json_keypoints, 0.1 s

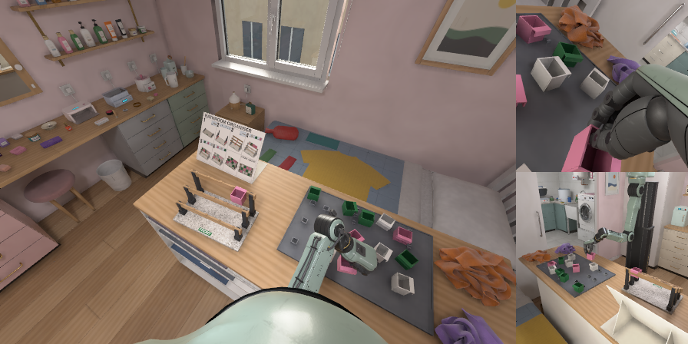R 484 -214 122, -1 -11 -99, 3 -99 11, 0, tips 20 49 149, 31 65 150, 9 67 150, -13 50 70. Base. Camera 105 28 904, 64 24 -73, 35 -94 0
{"arm": {"points": [485.2, -201.3, 240.9, 484.1, -204.4, 120.6, 484.6, -224.3, 122.7], "thumb": [19.8, 48.5, 148.9], "index": [31.4, 64.6, 150.2], "middle": [8.5, 66.6, 149.8], "ring": [-13.4, 49.6, 70.2]}, "base": [0.0, 0.0, 0.000]}

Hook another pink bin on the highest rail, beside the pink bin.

{"arm": {"points": [481.6, -187.6, 259.3, 480.9, -190.8, 138.9, 484.5, -210.3, 141.1], "thumb": [20.8, 63.9, 143.1], "index": [29.1, 57.5, 147.2], "middle": [7.8, 59.8, 146.8], "ring": [-13.4, 50.4, 68.1]}}
